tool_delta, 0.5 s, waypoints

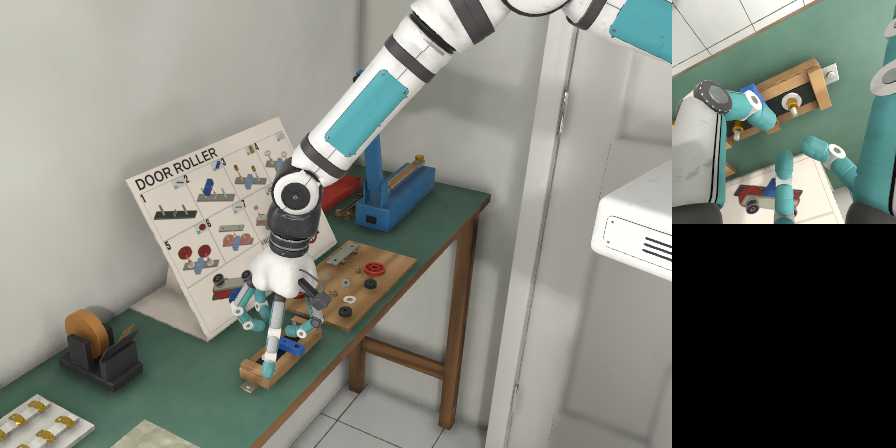R -91 605 847, -17 99 1, -93 -16 32, 34, tips 0 -25 133, 112 -36 130, 14 20 133, -14 20 133, -107 -34 135. Camera 665, 0 44 90, 100 -1 0

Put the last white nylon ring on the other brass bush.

R435485481445496454501t500500500i501500499m500500500r500500500l493497493
